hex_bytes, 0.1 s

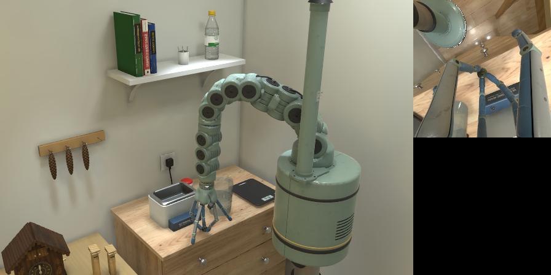R -7 1033 1514, -3 100 1, -73 -3 69, 19, tips 0 -16 191, 104 -34 189, 9 13 191, -9 12 191, -116 -38 184. Camera 1072, 0 38 92, 100 0 0

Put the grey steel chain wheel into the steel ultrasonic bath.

80980C6E67C0815774F9F800800800800800800800800800800800800800800800
